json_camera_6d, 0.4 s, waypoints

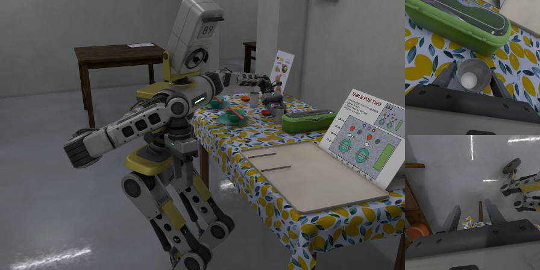R -54 120 1073, 6 95 30, -51 -23 83, 56. L 410 -116 2036, 39 87 -29, -84 21 -50, 75. Base. Camera 714, -1 -93 -37
{"right": {"position": [-0.054, 0.120, 1.073], "rotation": [-0.860, 0.200, -0.470, -0.508, -0.228, 0.831], "gripper": 0.056}, "left": {"position": [0.410, -0.116, 2.036], "rotation": [0.375, -0.440, -0.816, -0.841, 0.208, -0.499], "gripper": 0.075}, "base": [0.000, 0.000, 0.000]}

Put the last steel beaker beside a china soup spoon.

{"right": {"position": [-0.053, 0.120, 1.073], "rotation": [-0.859, 0.201, -0.470, -0.508, -0.228, 0.831], "gripper": 0.056}, "left": {"position": [0.392, -0.181, 2.004], "rotation": [0.358, -0.378, -0.854, -0.871, 0.194, -0.451], "gripper": 0.075}, "base": [0.000, 0.000, 0.000]}
